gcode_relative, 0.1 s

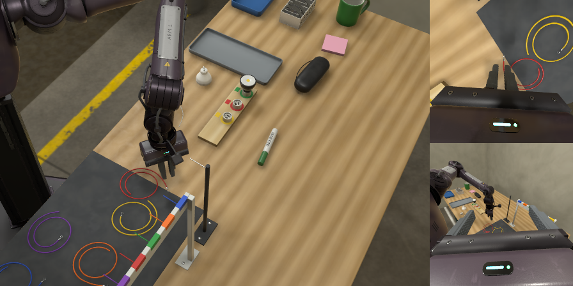R 360 -47 517, 10 98 -19, 98 -7 17, 110. L 338 407 68, 11 3 -99, -2 -100 -3, 12. Camera 1079 178 1241, -54 26 -80, 39 92 4

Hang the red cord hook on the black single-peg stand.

T1 G91 G1 X0.0 Y-0.1 Z0.0
T2 G91 G1 X0.1 Y-1.1 Z-10.8 A-0.5 B2.1 C0.1 S11.5
